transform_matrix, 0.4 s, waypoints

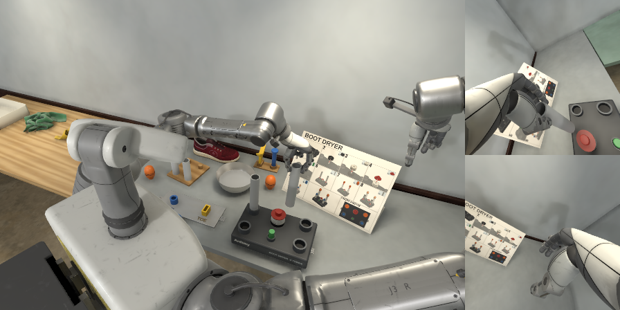R 721 -292 519, 0 0 -100, 100 -8 0, 69, tips 12 8 134, 26 93 135, 7 94 135, -11 43 71. L 674 20 322, -1 1 -100, -73 69 1, 28, tips 15 -28 134, 26 -71 136, 7 -73 135, -11 -46 60. Base. Camera -64 -377 993, 58 55 -60, 69 -73 -1
right matrix: 0.082 0.997 0.003 0.721 0.997 -0.082 -0.002 -0.292 -0.002 0.003 -1.000 0.519; gripper: 0.069; thumb: 0.012 0.008 0.134; index: 0.026 0.093 0.135; middle: 0.007 0.094 0.135; ring: -0.011 0.043 0.071
left matrix: -0.687 -0.727 -0.005 0.674 -0.727 0.687 0.008 0.020 -0.002 0.009 -1.000 0.322; gripper: 0.028; thumb: 0.015 -0.028 0.134; index: 0.026 -0.071 0.136; middle: 0.007 -0.073 0.135; ring: -0.011 -0.046 0.060
base: 0.000 0.000 0.000

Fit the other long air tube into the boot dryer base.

right matrix: 0.082 0.997 0.003 0.721 0.997 -0.082 -0.003 -0.293 -0.003 0.004 -1.000 0.519; gripper: 0.070; index: 0.026 0.094 0.135; middle: 0.007 0.093 0.135
left matrix: -0.687 -0.727 -0.001 0.674 -0.727 0.687 0.003 -0.050 -0.001 0.002 -1.000 0.290; gripper: 0.013; thumb: 0.016 -0.052 0.127; index: 0.024 -0.059 0.132; middle: 0.006 -0.063 0.132
